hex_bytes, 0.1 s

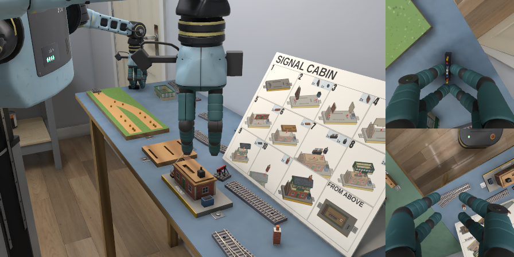R 10 217 496, 0 100 0, 5 0 100, 27, tips 19 -22 131, 19 22 131, -19 22 131, -19 -22 131. L -228 429 1538, 0 100 0, 19 0 98, 4, tips 19 7 131, 19 -13 131, -19 -6 130, -19 6 130. Base. Camera 1310, 0 38 93, 100 1 0

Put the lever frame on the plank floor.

800800800800800800C26800800800800800800800800800800800800800800800800800800FFF800800800800800800800800800800800800800800800
